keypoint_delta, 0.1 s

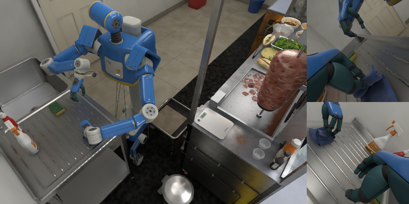R -487 1006 884, -2 100 -2, -50 -2 -86, 42, tips 15 18 124, 21 75 125, 4 75 126. L -409 1070 672, -21 95 24, 65 32 -69, 0, tips 14 -35 125, 21 -51 126, 2 -49 125. Base. Camera 2026, -1 77 64, 100 1 0

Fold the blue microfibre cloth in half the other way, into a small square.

R500500500502500504498500496t500500500i500500500m500500500 L511509494490497503489496501t506462481i497526486m503511494 B500500500
